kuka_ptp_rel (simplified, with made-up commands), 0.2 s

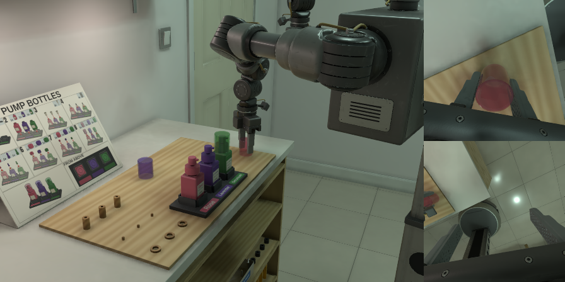R joints 130 39 -122 111 -75 27 156, 488 -312 298, 0 0 -100, 0 -100 0, 110. L joints 93 -13 -122 72 -59 12 -117, 514 -45 34, 0 0 -100, -91 42 0, 45. Torso joints 803. Base. Camera -285 1118 595, 59 -72 -36, -77 -63 0

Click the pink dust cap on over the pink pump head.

R: PTP_REL {A1 0.02, A2 -0.01, A3 0.03, A4 0.07, A5 0.00, A6 0.00, A7 0.07}
L: PTP_REL {A1 1.49, A2 0.56, A3 0.96, A4 1.62, A5 -0.73, A6 0.41, A7 0.70}
L: GRIP(33.6)
